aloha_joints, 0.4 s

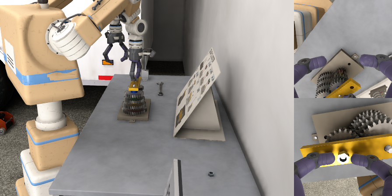R joints 129 -5 -129 97 -44 32 -32, 374 -69 136, 0 0 -100, -72 -69 0, 22, tips 0 -20 130, 0 19 130. L joints 128 6 -115 102 -62 31 16, 362 96 180, 0 -1 -100, 99 17 -1, 48, tips 0 33 130, 0 -32 131. Torso joints 484. Base. Camera -274 -1220 562, 49 79 -36, 85 -52 1
[2.229, 0.100, -2.001, 1.774, -1.079, 0.545, 0.273, 0.38, 0.000, 0.033, 0.130, 0.000, -0.032, 0.131, 2.245, -0.086, -2.245, 1.690, -0.771, 0.564, -0.553, 0.18, 0.000, -0.020, 0.130, 0.000, 0.019, 0.130, 0.484, 0.000, 0.000, 0.000]

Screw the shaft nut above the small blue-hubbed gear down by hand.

[2.230, 0.101, -2.000, 1.774, -1.080, 0.547, 0.273, 0.38, 0.000, 0.033, 0.130, 0.000, -0.032, 0.131, 2.264, -0.098, -2.267, 1.691, -0.742, 0.579, -1.509, 0.18, 0.000, -0.019, 0.130, 0.000, 0.019, 0.130, 0.484, 0.000, 0.000, 0.001]
